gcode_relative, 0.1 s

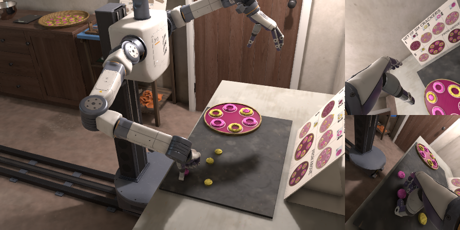R 415 -467 13, 0 0 -100, -9 100 0, 26, tips 16 19 107, 16 75 108, 6 44 74, -10 40 66, -22 39 59. L 599 -16 356, 0 0 -100, -100 0 0, 96, tips 15 12 123, 21 -106 124, 4 -106 125, -13 -107 122, -28 -104 102. Base. Camera 781 -1352 894, -35 76 -54, 92 38 -6

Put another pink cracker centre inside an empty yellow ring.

T1 G91 G1 X0.2 Y-0.4 Z0.0 A0.0 B0.1 C-0.5 S17.7
T1 M100 (thumb) -0.4 -0.9 -0.5
T1 M100 (middle) 0.0 0.0 -1.1
